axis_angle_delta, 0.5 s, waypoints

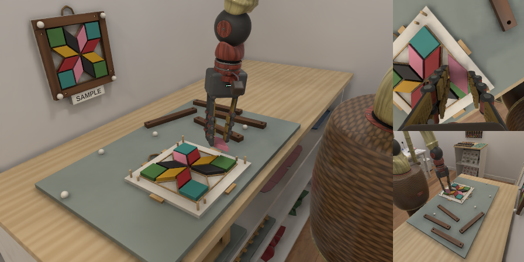R 433 115 101, 11 6 -99, -56 -82 -11, 33. Base. Camera 17 668 477, 59 -66 -46, -76 -65 -4

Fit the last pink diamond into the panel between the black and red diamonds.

position: -2.2 10.2 -1.6; rotation: 0.59 0.10 -0.80 7.3; gripper: 0.0
base: 0.0 0.0 0.0
